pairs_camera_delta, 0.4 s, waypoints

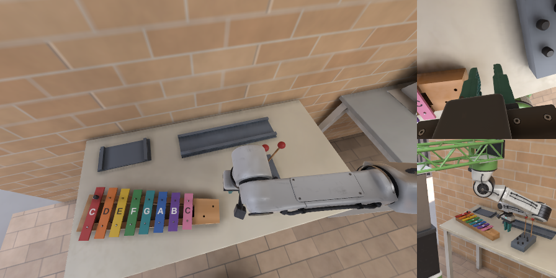R 90 169 540, -1 51 86, 100 -1 1, 22. Base. Camera 1422, 0 -51 -86

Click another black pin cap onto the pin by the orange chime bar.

position x=+100 y=-2 z=+5 rotation rx=-0.2 ry=+0.2 rz=-0.1 | base forward=+0 left=+0 turn_left=+0.0
